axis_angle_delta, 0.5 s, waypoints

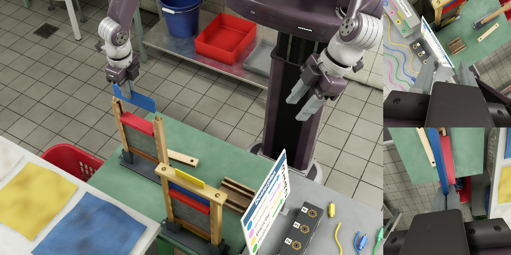R 511 -319 385, -1 0 -100, 100 1 -1, 7. L 478 184 552, 29 -34 -90, -67 -74 7, 43. Base. Camera 1184 375 1305, -53 -38 -76, -53 85 -5

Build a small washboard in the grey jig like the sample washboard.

right position: 0.1 0.0 -4.8; rotation: 0.32 -0.59 -0.74 0.7; gripper: 0.0
left position: 0.1 0.0 0.0
base: 0.0 0.0 0.0
